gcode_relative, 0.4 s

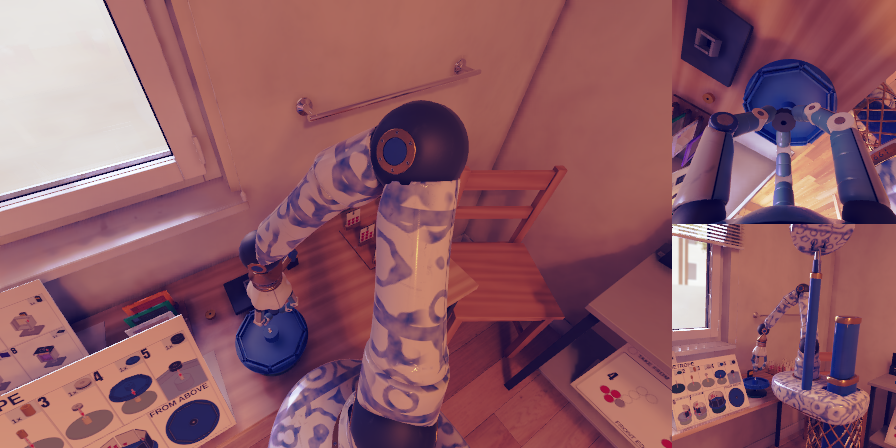R 398 63 885, 13 1 -99, -99 -8 -13, 20, tips 0 -18 146, 16 9 145, -16 8 145. Base. Head -29 46. Camera 10 112 1549, 61 -34 -72, -49 -87 0

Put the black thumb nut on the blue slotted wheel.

G91 G1 X-13.4 Y19.3 Z-19.9 A-1.0 B5.6 C7.7 S5.7
